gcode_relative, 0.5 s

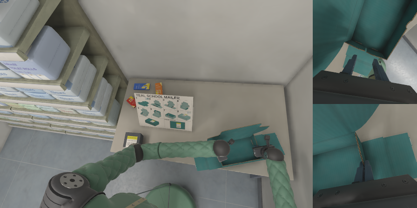R 740 -344 43, 33 27 -91, 63 -78 0, 3. L 570 -145 119, 5 1 -100, -64 -77 -4, 47. Base. Camera 324 -118 1325, 27 36 -89, 50 -84 -19

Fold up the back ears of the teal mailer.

T1 G91 G1 X-21.0 Y36.3 Z0.7 A0.1 B0.1 C-3.7 S0.1
T2 G91 G1 X-54.2 Y109.8 Z8.3 A-7.4 B2.1 C29.3 S47.1
